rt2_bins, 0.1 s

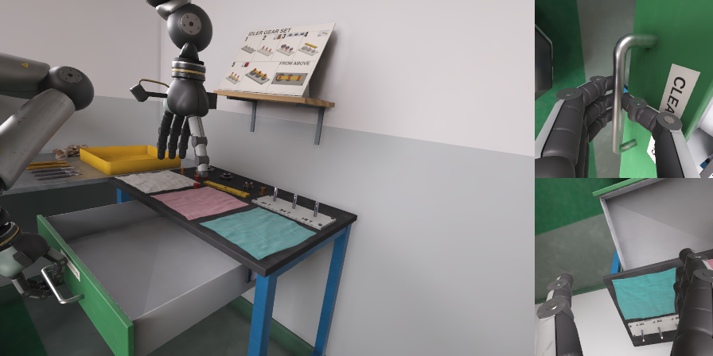R 581 -83 1034, 0 0 -100, 0 100 0, 126, tips 0 -75 145, 23 74 147, 0 74 147, -23 74 147. L 363 127 701, 47 9 -88, 86 17 47, 0, tips 0 2 142, 23 -11 146, 0 -11 146, -23 -10 146. Base. Camera 365 -591 1153, 63 74 -25, 78 -62 11

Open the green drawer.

0 128 128 128 128 128 128 0 128 128 128 128 128 128 128 128 128 128 128 128 127 128 128 128 128 128 255 128 130 128 128 126 128 128 126 128 128 126 128 128 128 128
